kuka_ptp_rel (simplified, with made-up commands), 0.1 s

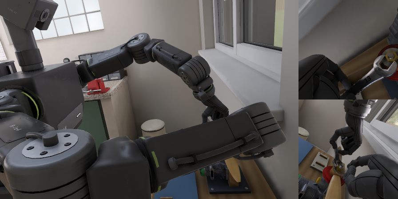R joints 88 45 -93 73 140 -56 -61, 594 -151 140, -3 32 -95, 30 91 30, 0, tips 27 65 79, 24 92 102, 4 34 54, -8 32 49, -18 31 46. L joints 107 6 -114 74 90 -73 76, 580 -7 127, -27 4 -96, -95 -18 26, 3, tips 14 -27 91, 16 -47 93, 5 -38 54, -8 -35 48, -18 -35 44. Torso joints 684. Base. Camera 450 -599 448, -9 94 -31, 99 5 -15

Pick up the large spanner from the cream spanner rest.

L: GRIP(0.2)
